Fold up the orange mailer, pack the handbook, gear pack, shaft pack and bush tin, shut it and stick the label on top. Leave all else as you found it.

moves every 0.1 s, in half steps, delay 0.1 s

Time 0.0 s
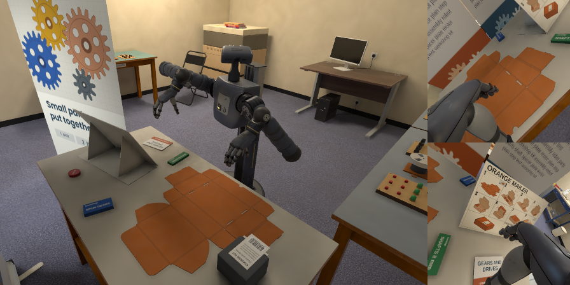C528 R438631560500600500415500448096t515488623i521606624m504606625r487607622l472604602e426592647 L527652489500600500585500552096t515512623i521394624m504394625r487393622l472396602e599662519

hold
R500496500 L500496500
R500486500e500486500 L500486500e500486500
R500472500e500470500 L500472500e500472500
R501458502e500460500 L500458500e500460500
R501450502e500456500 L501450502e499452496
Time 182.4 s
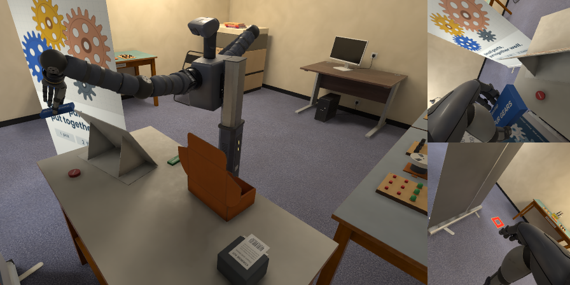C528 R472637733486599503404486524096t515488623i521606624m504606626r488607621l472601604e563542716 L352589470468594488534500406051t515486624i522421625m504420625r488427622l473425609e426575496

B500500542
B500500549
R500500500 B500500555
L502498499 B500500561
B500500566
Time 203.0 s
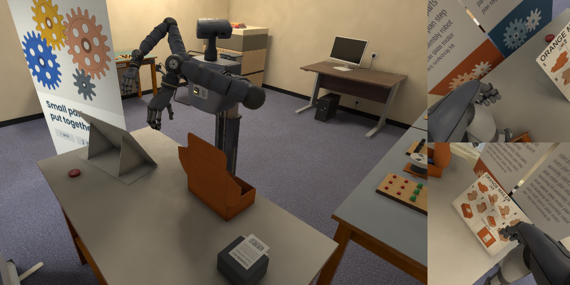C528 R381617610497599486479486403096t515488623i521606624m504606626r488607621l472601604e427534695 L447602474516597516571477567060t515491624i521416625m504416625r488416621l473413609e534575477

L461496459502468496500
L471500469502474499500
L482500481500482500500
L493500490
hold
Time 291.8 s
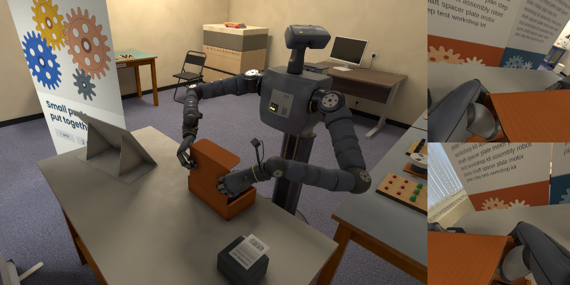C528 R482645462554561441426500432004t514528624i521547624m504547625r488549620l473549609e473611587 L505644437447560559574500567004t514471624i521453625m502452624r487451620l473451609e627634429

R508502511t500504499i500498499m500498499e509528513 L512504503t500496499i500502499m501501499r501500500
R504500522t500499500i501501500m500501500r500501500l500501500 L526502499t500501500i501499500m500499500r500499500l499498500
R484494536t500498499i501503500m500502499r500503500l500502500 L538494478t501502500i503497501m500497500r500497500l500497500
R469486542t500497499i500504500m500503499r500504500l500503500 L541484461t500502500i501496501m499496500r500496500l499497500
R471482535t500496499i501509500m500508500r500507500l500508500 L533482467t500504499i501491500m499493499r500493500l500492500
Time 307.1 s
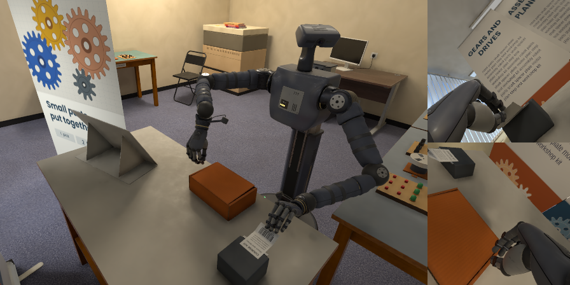C528 R488651481514599509454514413005t515537625i521557625m504557625r487558622l472560609e488592579 L549662400438541433540590518000t516460624i521448626m505449625r488453621l473451609e665645454

R516506471 L533444553t500490497
R512504476 L509450560
R507504483 L483460569e497506502
L457468578e469530508
L440474585498498501500e447550516
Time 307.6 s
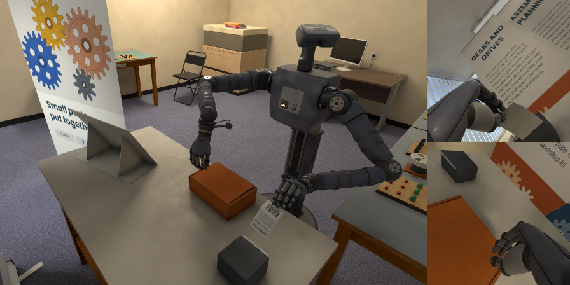C528 R492653473514599509454514413005t515537625i521557625m504557625r487558622l472560609e490594571 L554648415438540433540590518000t516460624i521448625m505451625r488454621l473451609e674640455

L434478590e432558525
L434482590e425556529
L433486588500500500500e420554533
R502500499 L434490590500498500500e418550540
L435492591e417546545
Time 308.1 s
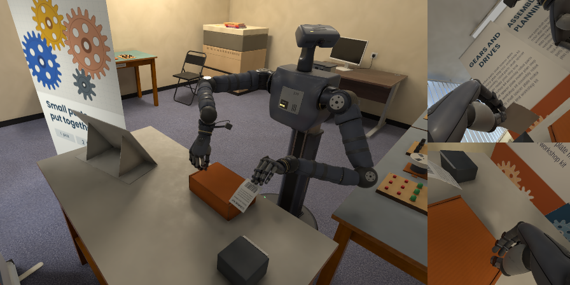C528 R491653473514599508454514413005t515537625i521557625m504557625r487558622l472560609e490594571 L537643439439540432539590518000t516460624i521448625m505451625r488454621l473451609e656655461

L437494590e417540550
L439500590500500500500e421536554
L443504588e428528557
L454514573500500500500e445520550
L469524552e464512539
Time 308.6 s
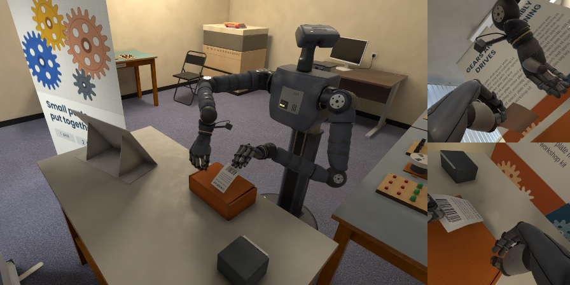C528 R491653473514599508454514413005t515537625i521557625m504557625r487558622l472560609e490594571 L520642463440540431539590518000t516460624i521448625m505451625r488454621l473451609e634665475

L485534531e486508522
L498540514e503504510
L505540506
L509536506
L510534507
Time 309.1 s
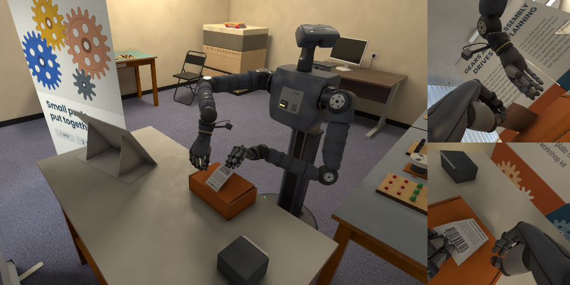C528 R492653473514599508454514413005t515537625i521557625m504557625r487558622l472560609e490594571 L516651471440540431539590518000t516460624i521448625m505451625r488454621l473451609e631667481

L511530509
L509528509
L507524507t500491497m500505497
L506516505
L504510502
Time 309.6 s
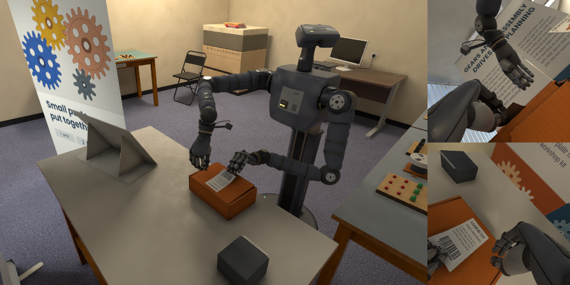C528 R492653473514599508454514413005t515537625i521557625m504557625r487558622l472560609e490594571 L519659474440540431539590518000t516460624i521448625m504451625r488454621l473451609e634668483

L501506502
L501502502
hold
hold
hold
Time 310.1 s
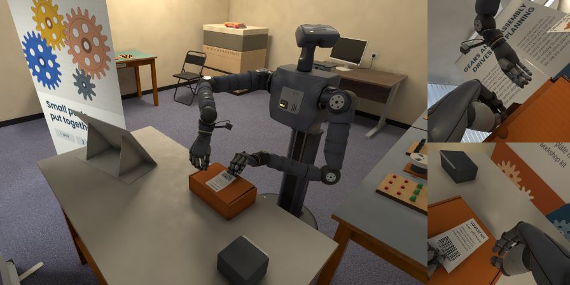C528 R491653473514599508454514413005t515537625i521557625m504557625r487558622l472560609e490594571 L519660474440540431539590518000t516460624i521448625m504451625r488454621l473451609e634668483

hold
L501498502
hold
hold
R509504489 Lt499493498i500505499m500503499
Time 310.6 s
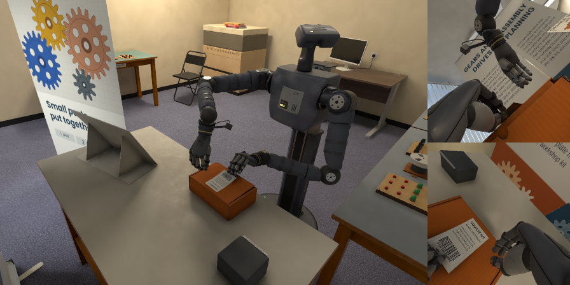C528 R491653473514599508454514413005t515537625i521557625m504557625r487558622l472560609e490594571 L519660474440540431539590518000t516460624i521448625m504452624r488454621l473451609e634668484

R517508476e510496473 Lt500498499i500502499m500501499
R526510461 Lt500501500i500499500m500499500r500499500l500499500
R531510453 Lt500502500i500497500m500497500r500497500l500497500
R534516451 Lt500504500i500496500m500496500r500496500l500496500
R532516452 Lt500505500i500495500m500495500r500495500l500495500
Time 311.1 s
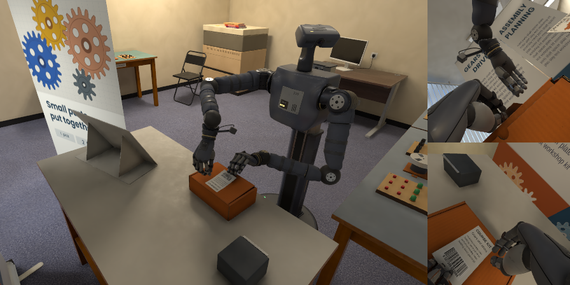C528 R496655465514599509454514413005t515537625i521557625m504557625r487558622l472560609e494594563 L519660474440540431539590518000t516461624i521447626m504451624r488453620l473450609e634668484

R528518460 L500500500500498500500t500511500i500491500m500489501r500486501l499485500
R522522469 Lt499512500m500490501l500487500
R513526483 L501500502500500500500t499511500l499491500
R504528495 Lt498510501m500497500r500496500l500498500
R500522500 Lt498510501
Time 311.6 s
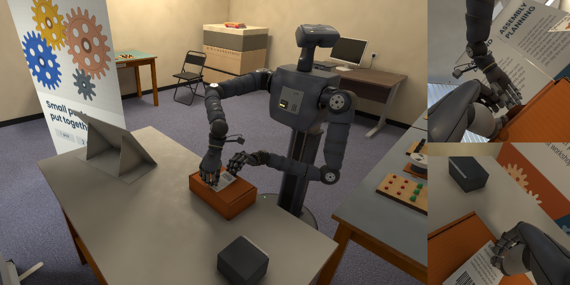C528 R503661456514599509454514413005t515537625i521557625m504557625r487558622l472560609e500598553 L519660474440540430539590519015t516468623i521437626m504438625r488438621l472435609e634668484

R501516502 Lt498510501
Lt499510501
L502506499t499510502
Ri500502501m500502502 Lt499511502
hold
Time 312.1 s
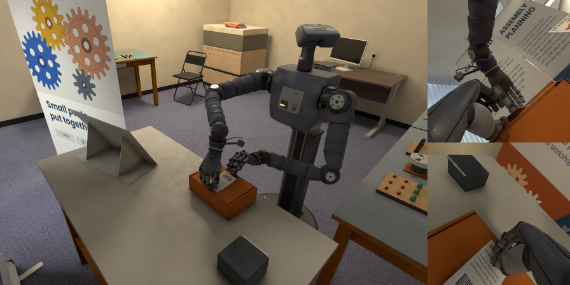C528 R503663455514599507453513412004t515537625i521555625m504556624r487558622l472560609e500600553 L519659474440540431538590519018t515470623i521437626m504437625r488437621l472435609e634668484

hold
Ri500503501m500503502 L504508502
L510508507
Rm500504502 L518508514t500510501
Ri500504501 L522506521
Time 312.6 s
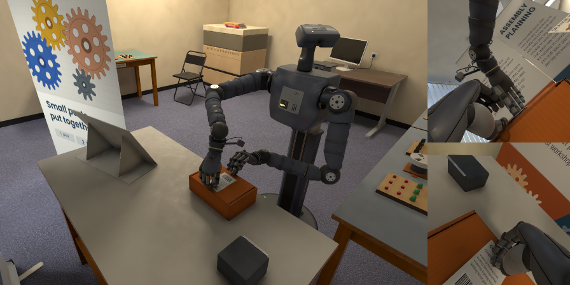C528 R503663455514599507453513412004t515537625i521555625m504555625r487558622l472560609e500600553 L520659475440540431538590519019t514471624i521437626m504437625r488437621l472435609e635669484

L526506526t501510502
L527504527
Ri500504501m500505503 L528498529e519502506
R502516503i500504501 L531486527t501498500
R510514510 L537476513505502496500t500491499
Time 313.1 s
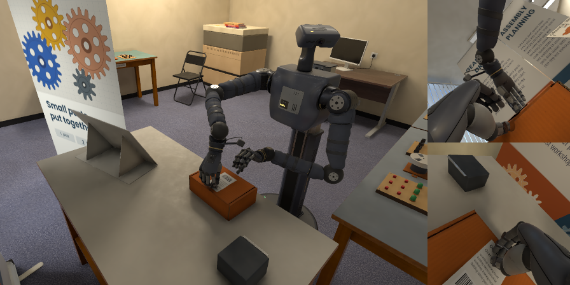C528 R503663455514599507453513412004t515537625i521556625m504556625r487558622l472560609e500600553 L527659482440540431539590518028t515480626i521437626m504437625r488437621l472435609e640670487

R518514519i500505501e492498513 L541472492507506493500t500490499
R530516528m500504503e488496518 L547478459511512487500
R535516534i501501500e486500522 L551488431516516484500
R537518535i501499500e486500525 L553494413520516480500
R537518535i500498500m500503502 L553498405521518478500
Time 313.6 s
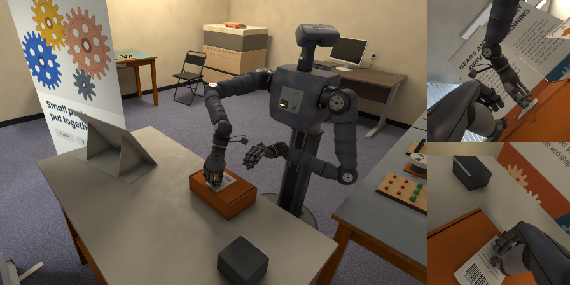C528 R507662460513599507453512412008t515537625i521561626m504558626r487558622l472560609e498598556 L539654476439551439548585522018t515470625i521437626m504437625r488437621l472435609e654664478

R540518538i500498500 L553500405520520476500
R539520541i500498500m500501502 L553500405520520476500e581370397
R538520539i500498500 L555500406520518476500e577350408
R536518536i500498499 L557500407520518476500
R532518534m500502502 L559500408519520474500
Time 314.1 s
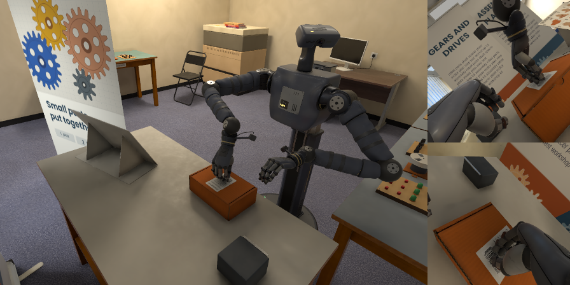C528 R516662468513599507453512412006t515537625i521558626m504558625r487558622l472560609e495597561 L554655452443573461569567526018t515470625i521437626m504437625r488437621l472435609e675635451

R527518530i500499499 L560498412519520474500
R521518522 L556492427516516478500
R514518517 L548492443513512481500
R512516516i500501501 L544494451510510483500
R509518513 L538494458508510487500
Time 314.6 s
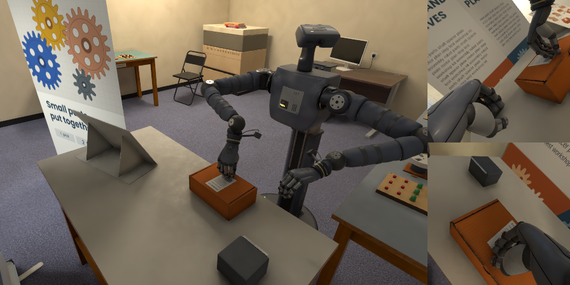C528 R521662473513599507453512412005t515537625i521556625m504556624r487558622l472560609e493597564 L569654432456588482585547522018t515470625i521437626m504437625r488437621l472435609e687598444

L533496467507508490500
Rm499504504 L528496475507506490500
L527494476506506491500
R505518506 L526494474506506491500
Rm500506503 L524494475506506491500e436372487
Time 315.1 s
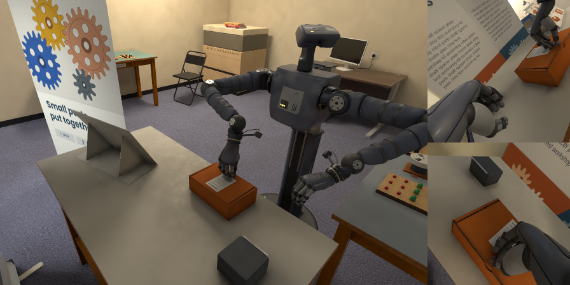C528 R522662473513599507453512412005t515537625i521557626m504555625r487558622l472560609e493597564 L579653423464593490591537518018t515470625i521437626m504437625r488437621l472435609e689583445

Rm500507503 L519494479506506491500e420372491
L515496487e439416497
L507498493502502496500e470466499
Rm500507503 L503502498e496492501
Rm500508503
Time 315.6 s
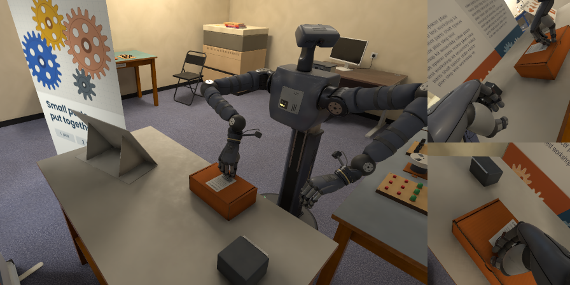C528 R522662473513599507453512412005t515537625i521557626m504556625r487558622l472560609e493597564 L583651419469595495594531515018t515470625i521437626m504437625r488437621l472435609e674558443

Ri499500499
hold
hold
Rm500508504
Ri500500501 L498502497
hold
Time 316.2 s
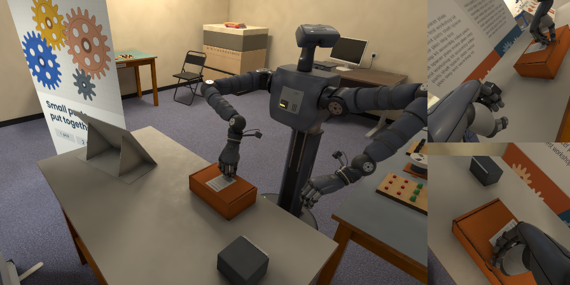C528 R522662473513599507453513412005t515537625i520557625m504556624r487557622l472560609e493597564 L584651419470595495594531515018t515470625i521437626m504437625r488437621l472435609e674558443

Ri501500501
Rm499509505 L497502500
hold
R504516505t500495499i501507500m499515504r500505500l500505500 L499502498t500505500i500495500m500494500r500494500l500494500
R501512504t500486499i500517500m500521503r500514500l500510500 Lt500514500i500486500m500486500r500489500l500488500
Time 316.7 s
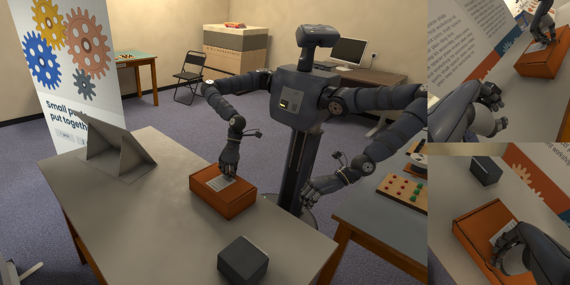C528 R522662474513599507453513412005t515537625i521556625m504556625r487558622l472560609e493597564 L583652419470595495594531515018t515470625i521437626m504437625r488437621l472435609e674559443

R501506504t500479500i501526500m500535502r500518500l500521500 Lt500521500i500479500m500480500r500483501l499479500
R500502500t500474500i500534499m501542500r499523500l498524500 Lt500526500i500475500m500476501r500477501l499476498
R499502498t500473500i499540495m501548497r500527500l499525497 Lt500527499i500474499m500473500r500480501l499477494
R497502500t500473499i499526498m502550491r501522500l500522494 Lt500522498i500478498m500477499r500479500l501484494
R498500501t500480499i500511501m501540490r501522499l501516494 Lt500514498m500485499r500485499l501489495
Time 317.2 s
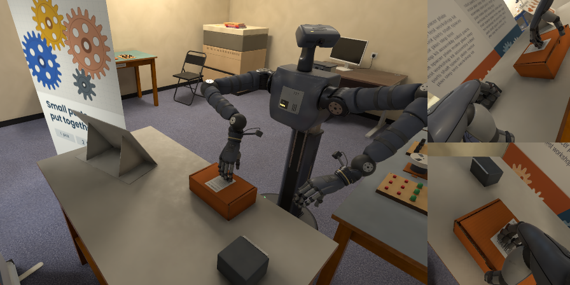C528 R523661474513599508453513412080t515504625i521599623m505598624r487590622l471591608e493597564 L584652419470595495594531515084t515503625i521403626m504404626r488408623l471403606e674559443

R498496501t500488498i500499503m501526491l501509495 Lr500489499
R498488501i500499501m499494504r500510499 Lr500494499
R500478503m499479510
R494470509m499477509r500501500e494478512
R482458523m499487504e487470527 Lr500499500
